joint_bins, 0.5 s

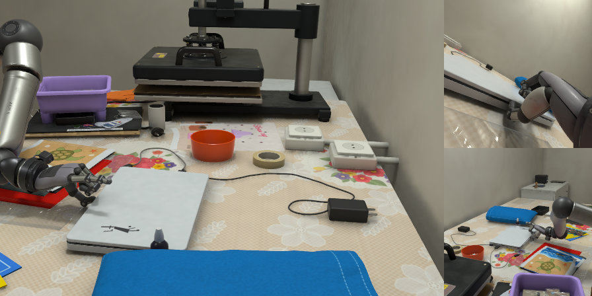R joints 115 19 -60 121 -2 78 63, 327 -591 31, 58 -45 -68, 25 -69 68, 1, tips 12 21 92, 17 32 57, 6 37 62, -15 122 82. Torso joints 577. Camera 5 -1340 430, 59 72 -35, 78 -63 2

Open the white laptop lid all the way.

107 118 124 128 139 140 103 0 128 128 128 128 128 128 128 128 128 128 128 128 129
